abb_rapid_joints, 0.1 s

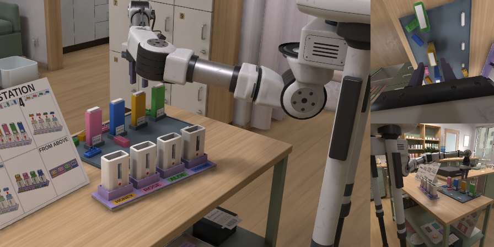R joints -20 97 84 80 -96 -97 42, 796 -200 167, 0 0 -100, -98 21 0, 41. Torso joints 667. Base. Camera 18 1185 702, 37 -84 -39, -91 -42 5
MoveAbsJ [-20.3,96.9,84.4,79.7,-95.8,-96.9,42.3], vmax, fine, tool0;
g_MoveTo 40.5;
Set_torso [667.1];
Set_base [0.0,0.0,0.0];

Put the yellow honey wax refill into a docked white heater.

MoveAbsJ [-20.4,96.3,84.7,80.0,-95.2,-96.4,42.1], vmax, fine, tool0;
